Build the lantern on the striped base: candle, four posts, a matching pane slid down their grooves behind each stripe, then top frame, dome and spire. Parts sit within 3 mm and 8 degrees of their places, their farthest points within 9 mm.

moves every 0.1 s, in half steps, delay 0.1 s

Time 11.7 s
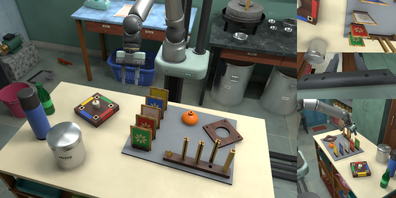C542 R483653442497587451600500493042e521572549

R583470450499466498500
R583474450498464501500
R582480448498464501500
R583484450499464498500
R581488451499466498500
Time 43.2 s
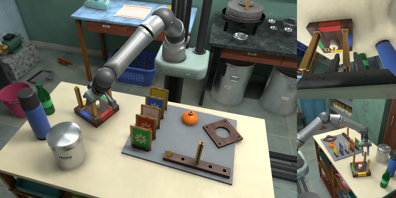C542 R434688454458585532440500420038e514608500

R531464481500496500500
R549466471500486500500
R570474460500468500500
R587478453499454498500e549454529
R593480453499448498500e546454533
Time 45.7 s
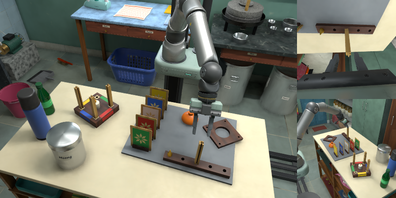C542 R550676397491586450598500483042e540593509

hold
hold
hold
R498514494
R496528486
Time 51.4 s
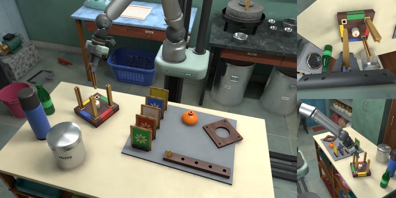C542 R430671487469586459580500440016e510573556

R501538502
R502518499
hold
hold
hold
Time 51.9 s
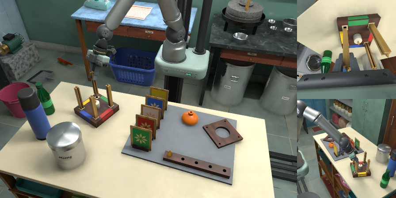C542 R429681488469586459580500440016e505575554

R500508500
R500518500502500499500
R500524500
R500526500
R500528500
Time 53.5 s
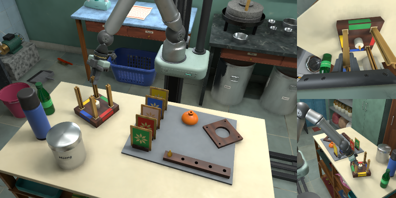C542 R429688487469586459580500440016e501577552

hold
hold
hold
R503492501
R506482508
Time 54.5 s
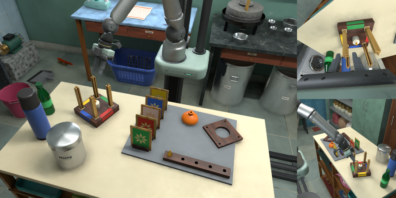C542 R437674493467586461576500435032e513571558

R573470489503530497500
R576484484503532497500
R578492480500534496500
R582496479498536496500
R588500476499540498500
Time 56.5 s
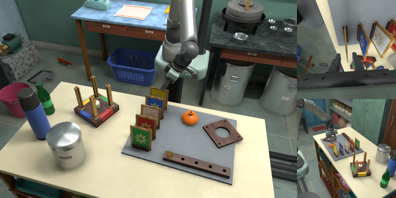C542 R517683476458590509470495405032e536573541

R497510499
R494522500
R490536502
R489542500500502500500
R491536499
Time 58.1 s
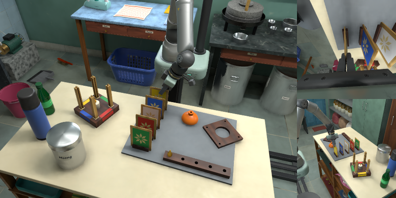C542 R515693476458591509469495405002e535576535

R498472501500498500500
R492454501500496500500
R484440502500494500500
R467428503502488499500
R448420504502480499500
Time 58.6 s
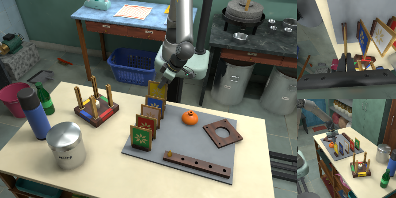C542 R512682477458591507473495404002e535573542

R436420503500476500500
R432424503500474500500
R427428502503472501500
R424432504503472501500
R419434503501470502500
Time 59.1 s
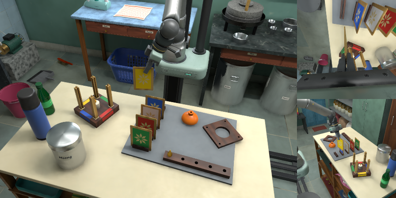C542 R493660477458591498498497400002e534568558

R416438502501468502500
R415446503502466499500
R413452504500466500500
R411456505501466502500
R413462504501464502500
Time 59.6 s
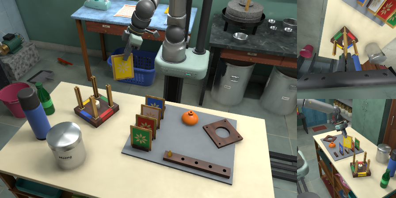C542 R470645479461591486528497404002e532567565

R412474502503464501500
R412480502501466502500
R412488502501466502500
R411494505501464502500
R413506504501464502500
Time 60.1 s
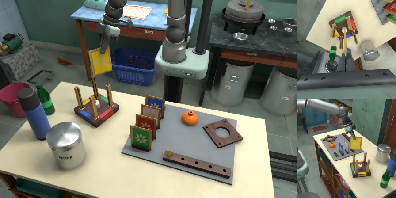C542 R445639479467591475558499419002e526569561

R415516505501466502500
R424530504501468502500
R434540504501474502500
R460538504501484502500
R486530502
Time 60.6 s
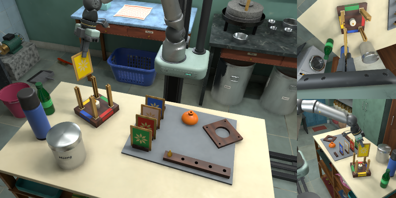C542 R424646481474591467579500438002e512573552

R500516500
hold
hold
hold
R500508500500498500500
R500516500
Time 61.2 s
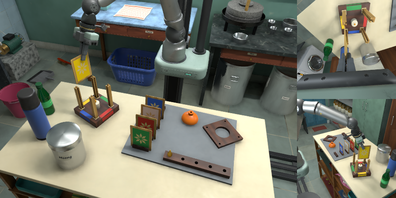C542 R424649481474591467579500439002e510574551

R500520500
R502520499
R500518500
R500516500
hold
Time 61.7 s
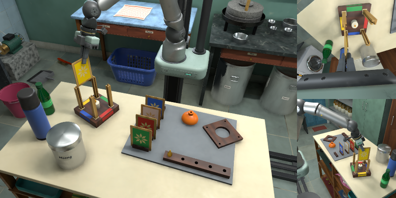C542 R424654481475591466580500440002e509574551

hold
hold
R500510500
R500524500
R500542500
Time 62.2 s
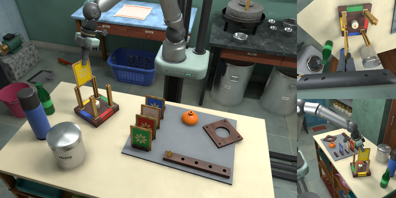C542 R424655481474591466580500440002e509575550

R500556500
R500566500
R500570500
R500570500
R500568500
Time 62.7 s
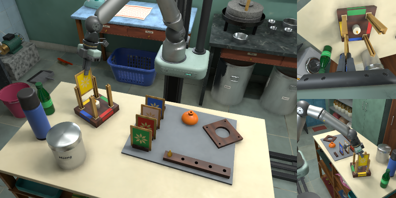C542 R424672481475591466580500440002e504577547

R500556500
R502544499
R503532501
R501522502
R500510500
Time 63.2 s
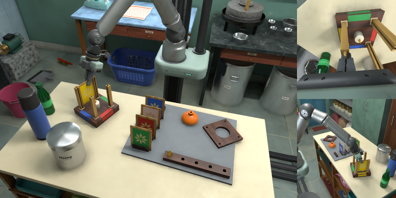C542 R424686481474591467580500440002e499581544

R500504500
hold
hold
R500504500500500500518
hold
hold
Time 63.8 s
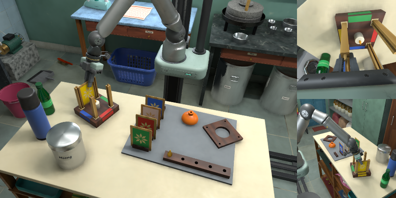C542 R424687481474591466580500440015e499581544

hold
R500492500
R501480502
R505460502500502500511
R513438499500506500500
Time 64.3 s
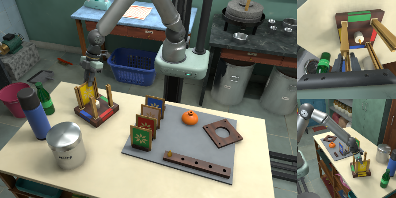C542 R424684481474591466580500440023e499580544

R534428492500512500500
R557434487499522498500
R577450481499530498500
R583466481500534500500
R587478479500536500500
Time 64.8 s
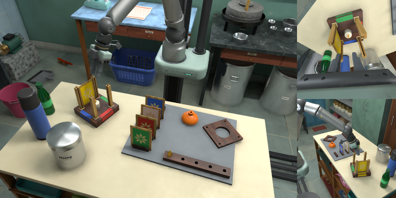C542 R438668478469591471567499426031e515574547

R587484479499536498500
R586492477497536499500
R586496477497536499500
R588502478499536498500
R587506479499536498500
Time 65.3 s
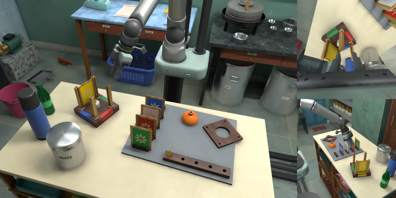C542 R463665472461590482538498408031e529571549

R587510479499536498500
R587512479500536500500
R587516479498536501500
R588520478497536499500
R589526480497536499500
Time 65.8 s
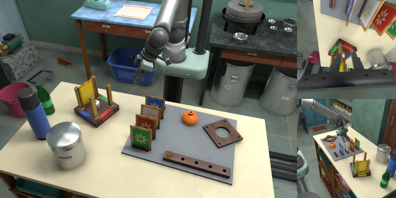C542 R487668466457590495505497400031e537572545

R588532478499536498500
R585538480499534498500
R577546481498530501500e526524454
R557546487498522501500
R529538492500514500500
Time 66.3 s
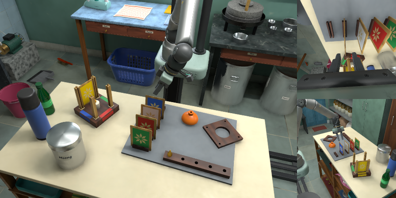C542 R510678461458590507474495404031e546577534

R512524497
hold
hold
hold
hold
R496510500
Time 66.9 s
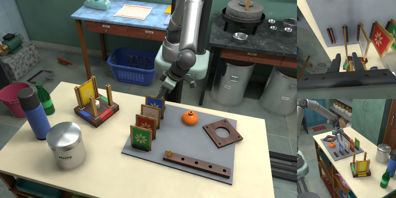C542 R512683460458590509470495405031e548579529

R494524500
R492536501499500498500
R490542502
R490536502
R494524500
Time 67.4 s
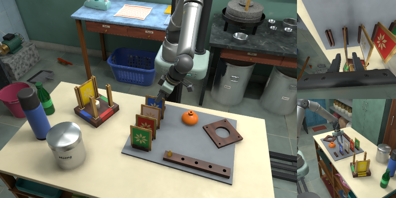C542 R510690460459591509470495405031e548581526

R498512501
hold
R500500500
R500498500500500500468
hold
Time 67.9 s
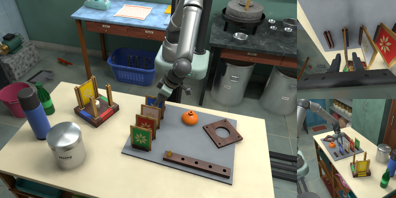C542 R510693460459591508470495405031e548583524

R499500498
hold
hold
hold
R500488500
R498470501
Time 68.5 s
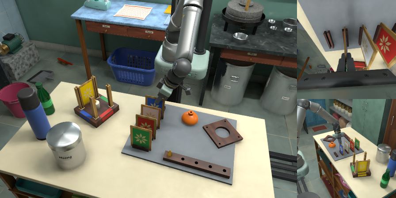C542 R510693460459591509470496405002e548583524

R492450501500502500500
R479436502
R456430503502506499500
R431428501502508499500
R419432497502510499500
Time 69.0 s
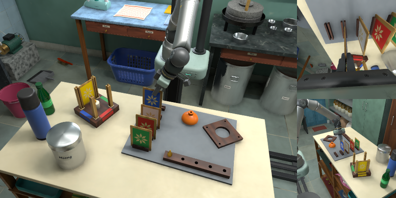C542 R504679461459591510468496405002e545578530

R415434499501510502500
R413438499501510502500
R410440498502510499500
R408444497502512499500
R409446499500512500500
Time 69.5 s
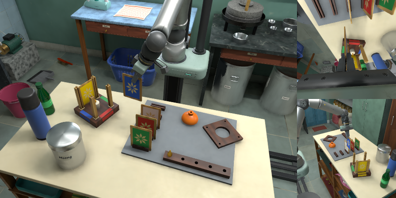C542 R481661460461591515459497409002e537578530

R407448500500510500500
R404452499502510499500
R402458498503512501500
R402464498501512502500
R397472497500512500500
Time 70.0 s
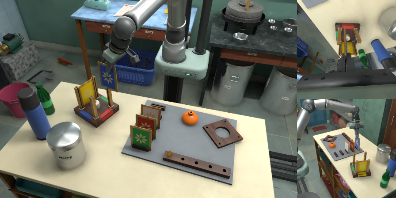C542 R454647460464591520449499414002e526584523

R397484497502512499500
R408504497502510499500
R428520498500508500500
R459528500
R484528498
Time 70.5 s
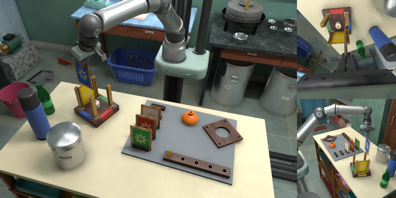C542 R429645459467591525440500420002e508597512

R497518499
R500506500500502500500
hold
hold
R500508500
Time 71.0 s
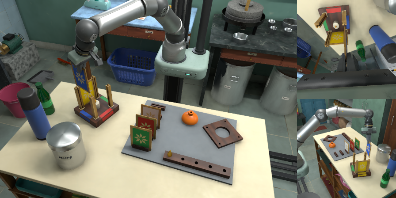C542 R427649459467591525439500421002e507598511

R500516500501498502500
R499520498
R500520500
R500518500
R500514500
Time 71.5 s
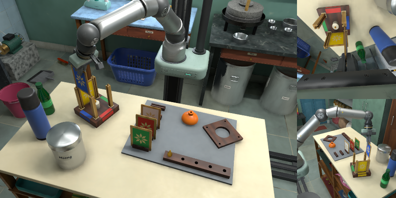C542 R427653459466591525440500420002e508598511

R500510500
hold
hold
hold
R502510499502500499500
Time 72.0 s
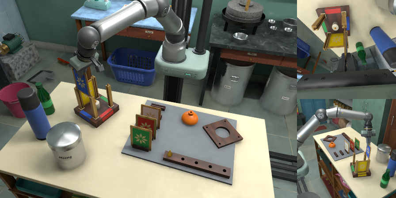C542 R427655459466591525440500420002e508599511

R502522499
R502542499
R500558500
R500566500
R500568500
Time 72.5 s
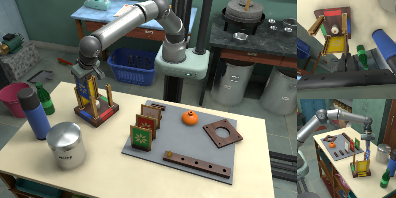C542 R427666459467591526440501420002e508600509

R500568500
R500568500
R500558500
R502544499
R502532499
